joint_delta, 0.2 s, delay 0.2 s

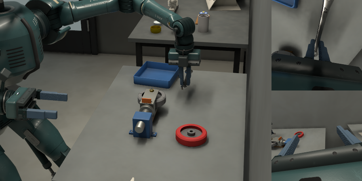R joints 6 19 26 144 -125 70 -16, 438 -263 239, 92 38 -8, 39 -91 12, 110. L joints 101 43 -110 71 -79 80 129, 572 314 73, 4 0 -100, 97 22 4, 13. Torso joints 257. Base. Camera 1096 -1073 804, -41 79 -46, 89 45 -3

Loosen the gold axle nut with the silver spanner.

L535554510627463492410488 B500500500
